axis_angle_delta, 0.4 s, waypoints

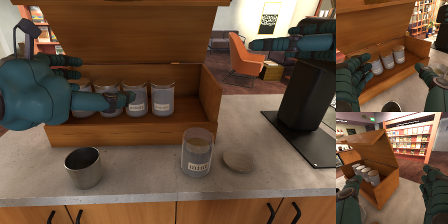R 712 -167 387, 82 55 -17, 55 -83 -7, 202, tips 0 -119 232, 37 116 235, 0 116 235, -37 116 235. L 610 372 304, 88 -40 -26, -45 -87 -18, 149, tips 0 95 233, 37 -83 235, 0 -83 235, -37 -83 235. Camera 147 214 487, 86 -6 -51, -7 -100 0

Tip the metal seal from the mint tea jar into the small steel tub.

right position: 0.0 0.0 0.0; rotation: 0.46 -0.73 0.51 0.1
left position: -1.8 -9.6 -5.4; rotation: -0.04 0.78 -0.63 10.3; gripper: 12.7; thumb: 0.0 -1.5 -0.1; index: 0.0 0.8 0.0; middle: 0.0 0.8 0.0; ring: 0.0 0.8 0.0
